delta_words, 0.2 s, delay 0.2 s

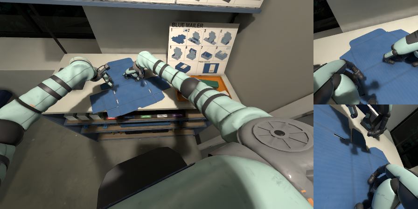R -136 529 495, 0 100 0, -97 0 26, 29, tips 12 11 90, 13 68 91, 5 37 63. L -227 474 417, 47 88 -1, 44 -24 -87, 29, tips 13 -10 91, 13 -68 92, 5 -37 62. Base. Camera 530, 5 86 51, 100 -6 0

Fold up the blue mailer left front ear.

R down 6 tipaway 0 open 2t503499501i499502502m500500500 L right 23 down 36 away 12 tipaway 3 cw 14 tipleft 7 open 1t501500500i500500500m500500500 B500500500
